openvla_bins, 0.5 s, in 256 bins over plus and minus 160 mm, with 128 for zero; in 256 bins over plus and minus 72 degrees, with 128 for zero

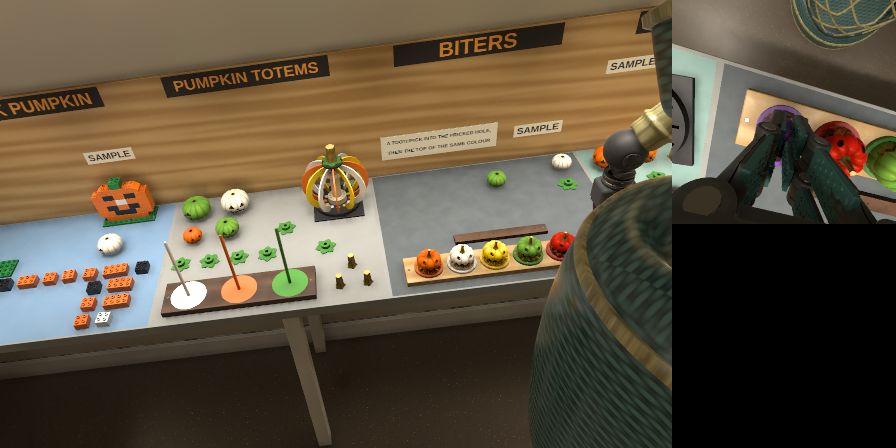R 632 16 1320, 11 74 66, -99 12 3, 8. Base. Camera 1054, -12 -73 -67

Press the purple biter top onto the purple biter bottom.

128 124 122 128 128 128 16 128 128 128
